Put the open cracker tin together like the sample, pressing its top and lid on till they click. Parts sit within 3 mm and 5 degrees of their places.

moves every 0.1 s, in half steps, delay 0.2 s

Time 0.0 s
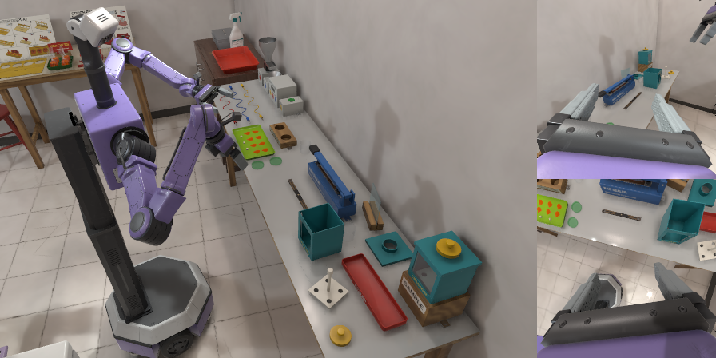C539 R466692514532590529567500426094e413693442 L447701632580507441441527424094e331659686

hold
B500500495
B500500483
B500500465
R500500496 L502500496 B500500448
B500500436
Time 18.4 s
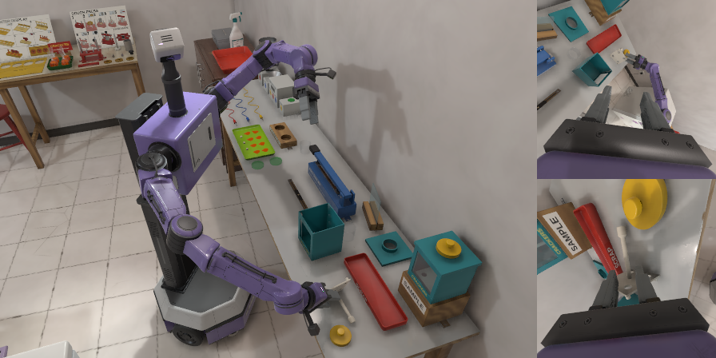C539 R541763428564566540431572491032e435704444 L530662529504563423456432442052e494654644

L504488500
hold
hold
hold
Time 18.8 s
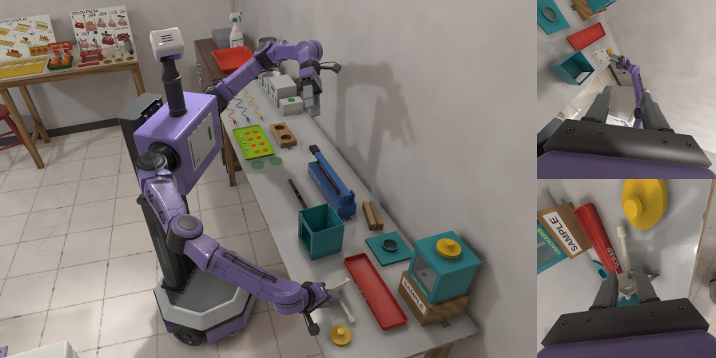C539 R541763428564566540431572491032e435704444 L531656528501556417462424448052e495655644

R501502503
R511516509500502500500
R524530519502502501500
R533540523
R537538525503502499500
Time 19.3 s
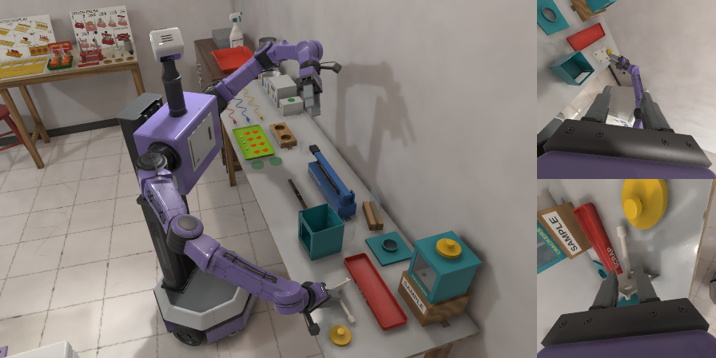C539 R542764429564566540431572491032e436705445 L531656528501556417462424448052e495655644

R531532520
R524524515
R514512508
L498500499
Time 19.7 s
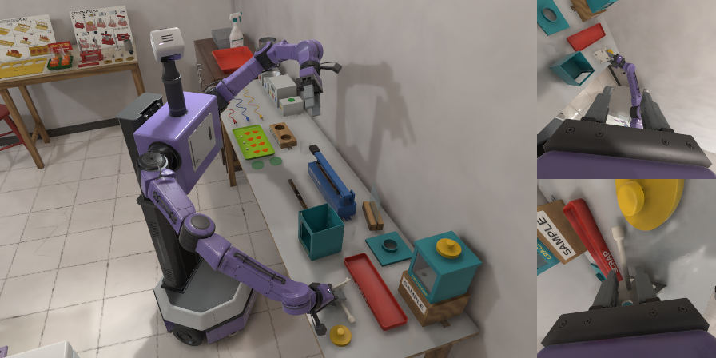C539 R548771433564565541431572493032e444710452 L531656528501556417462424448052e495655644

hold
R500500500
hold
R500500500500500500468
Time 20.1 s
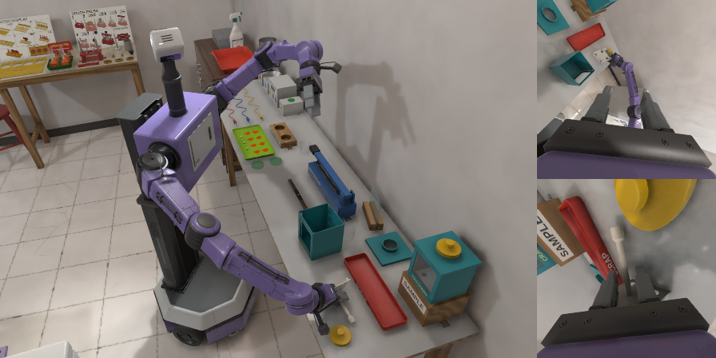C539 R549772434564565540431572493032e445711453 L531656528501556417462424448052e495655644

hold
hold
R500500500
R500496500
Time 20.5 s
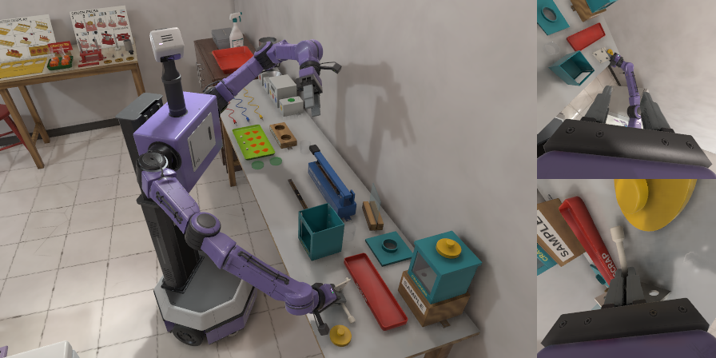C539 R549772434564565540431572493008e445711453 L531656528501556417462424448052e495655644

R500472500
R499446502499498502500
R494422515494494504500
R487416529489488506500
R481424540482480507500
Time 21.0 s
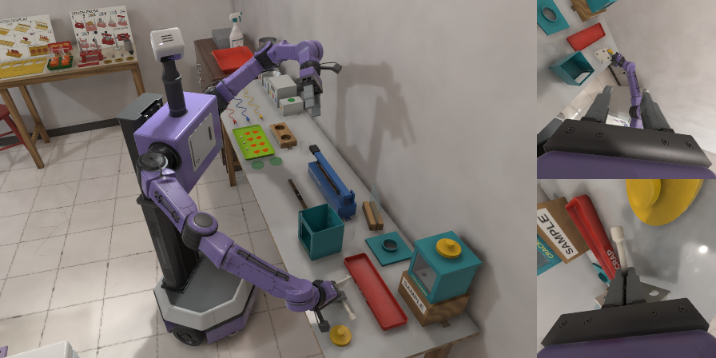C539 R549765434563566540431572491008e442705449 L531656528501556417462424448052e495655644

R481436540474474509500
R481446538472470510500
R481450538469468511500
R481450538470468509500
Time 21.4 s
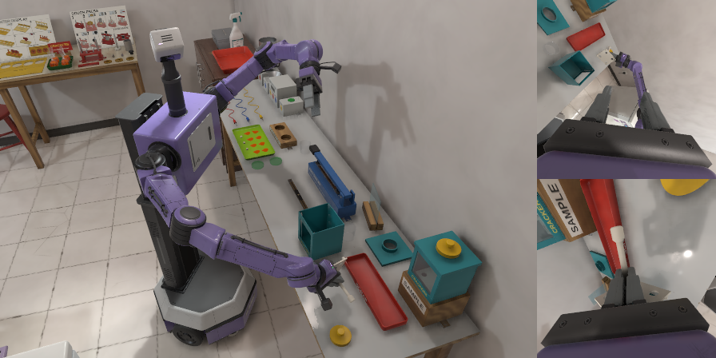C539 R546752441555574539430566472008e438694445 L531656528501556417462424448052e495655644

R480448537469470506500
R480448537468470503500
R480448535468470503500
R481450538468468503500e495466502
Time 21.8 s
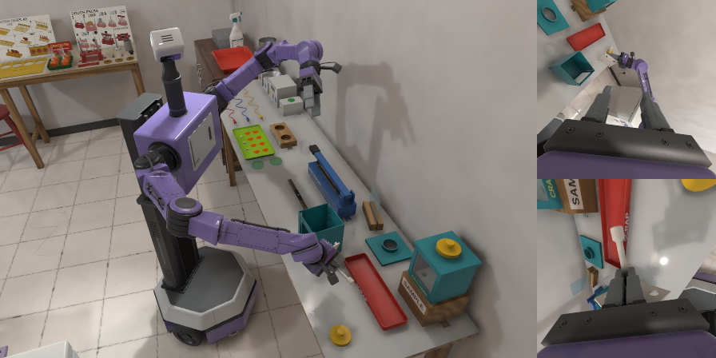C539 R542744447545583533435555448008e436685445 L531656528501556417462424448052e495655644

R483450538469470502500
R485448539468470499500
R486448537469470497500
R483448538467468495500
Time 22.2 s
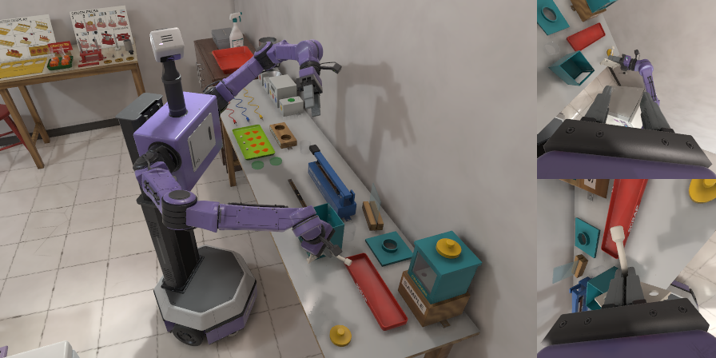C539 R539735454539589523447542427008e434679445 L531656528501556417462424448052e495655644

R483448538470470494500
R485448539468470493500
R486448537471470492500
R487448540469470491500
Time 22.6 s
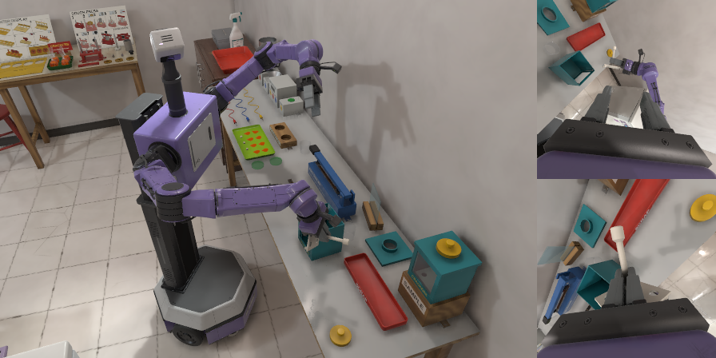C539 R536725461539591512463528411008e432673445 L531656528501556417462424448052e495655644

R487448540470470489500
R487448540471470487500
R487448540473468486500
R487448540474470484500
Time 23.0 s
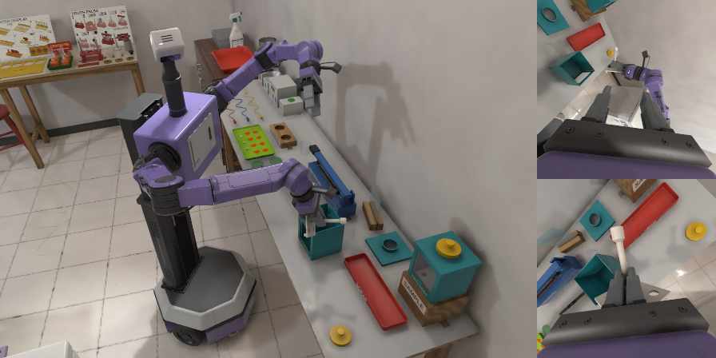C539 R534716468543590502482511402008e429667446 L531656528501556417462424448052e495655644

R489446541475470483500e482490496
R488446543473470482500
R488446543474470480500
R489446545477470479500
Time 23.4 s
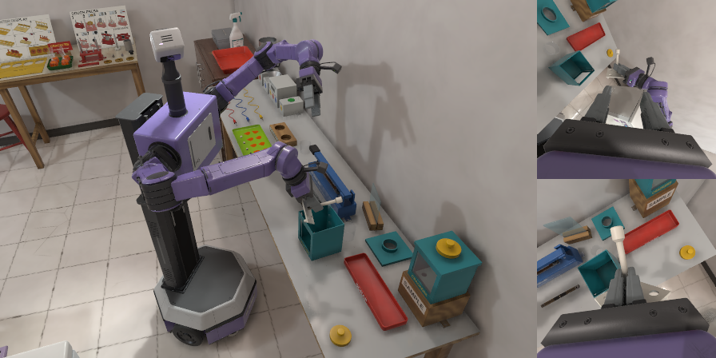C539 R532707475553585497501496400008e425665445 L531656528501556417462424448052e495655644

R489446545477470479500
R489446545479468478500
R488448547480468476500
R488448547481470474500
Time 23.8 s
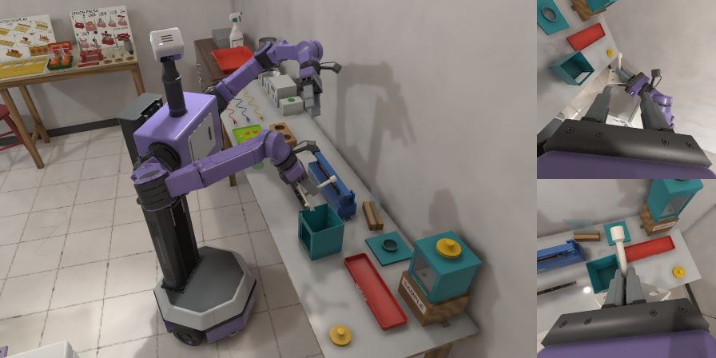C539 R530697483564577496518480404008e422663445 L531656528501556417462424448052e495655644

R487448549481470474500
R487446549483470473500
R487448551483470473500e484510491
R487448551486470472500
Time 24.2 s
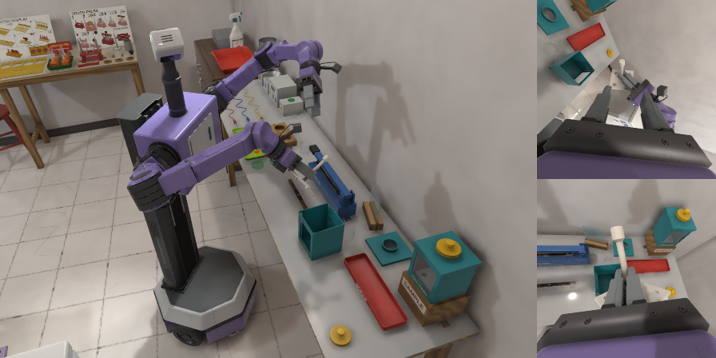C539 R528688492576565501531465412008e418663444 L531656528501556417462424448052e495655644

R487450555486470472500
R485452555489468471500
R484456556489470469500
R485472550492474473500
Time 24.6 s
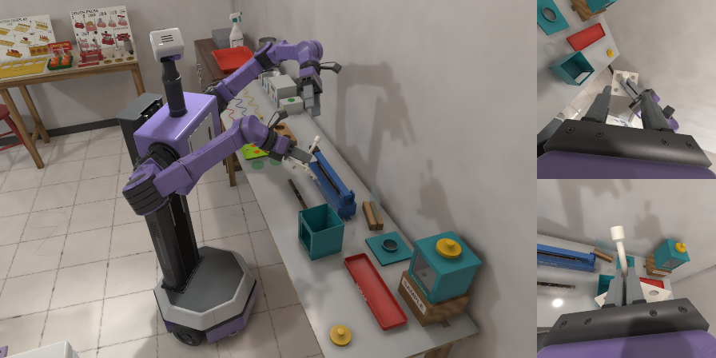C539 R526679501585552511540451422008e415664442 L531656528501556417462424448052e495655644

R489486541496480479500
R493498525498486488500
R497500512
hold
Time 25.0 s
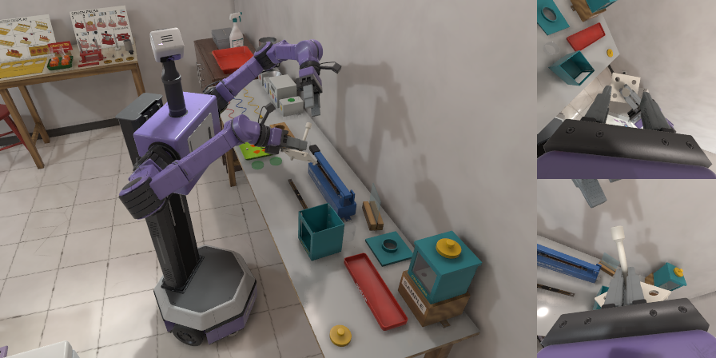C539 R523675509589540521542443430008e414667441 L531656528501556417462424448052e495655644

hold
hold
L489514484
L482528466
L477540453
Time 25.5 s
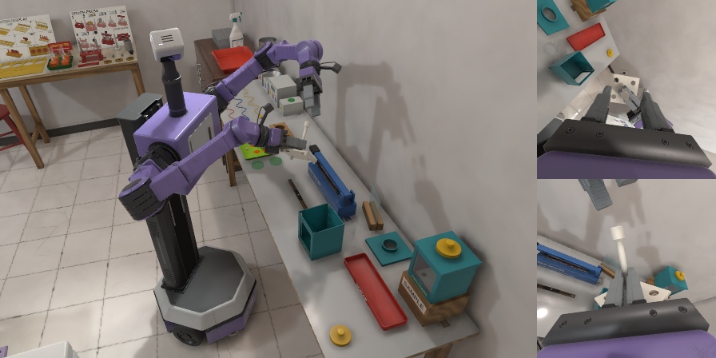C539 R523675509589540522543442430008e414667441 L531656528501556417462424448052e495655644

L479540454500498500500
L482534462
L486526472
L493514486
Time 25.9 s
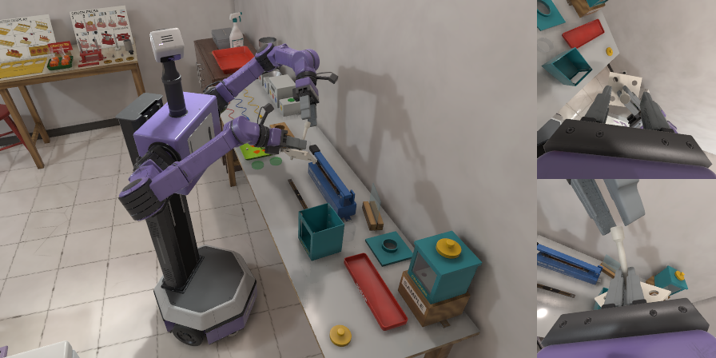C539 R523675509589540522543443430008e414667441 L527664520502556417462424448052e496655640

hold
R500500500
hold
L498500499
